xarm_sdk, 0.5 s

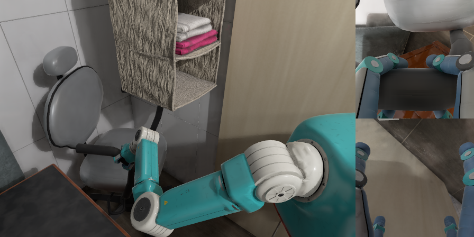R 310 -33 581, 7 -1 -100, 73 69 4, 126, tips 0 -73 123, 72 0 123, 0 72 123, -72 0 123. L 446 661 738, 32 52 -79, 45 -82 -36, 32, tips 0 27 119, 20 0 120, 0 -18 120, -16 0 119. Camera -268 496 1438, 82 -7 -57, -9 -100 0
right.set_servo_cartesian([310.2, -33.0, 580.7, 177.7, 3.0, 133.3])
right.set_gripper_position(850)
right.move_thumb(0.0, -72.6, 123.2)
right.move_index(72.4, 0.0, 123.3)
right.move_middle(0.0, 72.4, 123.3)
right.move_ring(-72.4, 0.0, 123.3)
left.set_servo_cartesian([446.4, 660.7, 738.5, -155.5, -29.7, 16.3])
left.set_gripper_position(217)
left.move_thumb(0.0, 27.3, 119.3)
left.move_index(20.3, 0.0, 120.0)
left.move_middle(0.0, -18.3, 119.9)
left.move_ring(-16.1, 0.0, 119.2)

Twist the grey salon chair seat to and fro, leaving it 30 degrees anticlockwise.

right.set_servo_cartesian([309.1, -34.2, 581.4, 177.5, 3.1, 133.3])
right.move_index(72.3, 0.0, 123.3)
right.move_ring(-72.3, 0.0, 123.3)
left.set_servo_cartesian([434.2, 649.5, 765.8, -154.2, -30.2, 15.3])
left.set_gripper_position(353)
left.move_thumb(0.0, 38.5, 121.7)
left.move_index(34.4, 0.0, 121.5)
left.move_middle(0.0, -33.9, 121.8)
left.move_ring(-31.4, 0.0, 121.2)
